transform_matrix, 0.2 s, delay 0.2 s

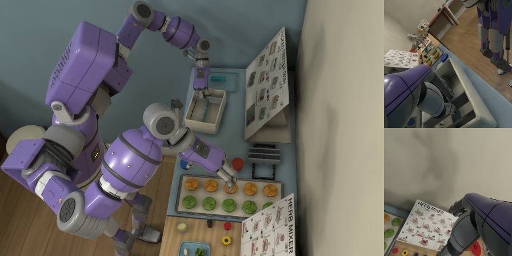R 521 -86 509, 0 0 -100, 100 0 0, 96, tips 15 -12 123, 21 106 124, 4 106 125, -13 107 122. L 268 488 76, 19 -2 -98, -13 99 -5, 1, tips 15 -38 124, 24 -54 126, 7 -55 125, -10 -42 56. Base. Camera 716 -549 1395, -27 53 -81, 93 35 -8
right matrix: -0.002 1.000 0.001 0.521 1.000 0.002 -0.003 -0.086 -0.003 0.001 -1.000 0.509; gripper: 0.096; thumb: 0.015 -0.012 0.123; index: 0.021 0.106 0.124; middle: 0.004 0.106 0.125; ring: -0.013 0.107 0.122
left matrix: -0.973 -0.134 0.188 0.268 -0.141 0.990 -0.024 0.488 -0.183 -0.050 -0.982 0.076; gripper: 0.001; thumb: 0.015 -0.038 0.124; index: 0.024 -0.054 0.126; middle: 0.007 -0.055 0.125; ring: -0.010 -0.042 0.056
base: 0.000 0.000 0.000

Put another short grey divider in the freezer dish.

right matrix: -0.002 1.000 0.001 0.520 1.000 0.002 -0.003 -0.087 -0.003 0.001 -1.000 0.509
left matrix: -0.974 -0.130 0.184 0.268 -0.137 0.990 -0.028 0.488 -0.179 -0.052 -0.982 0.047; gripper: 0.000; thumb: 0.016 -0.047 0.122; index: 0.022 -0.049 0.124; middle: 0.006 -0.051 0.123; ring: -0.010 -0.043 0.056
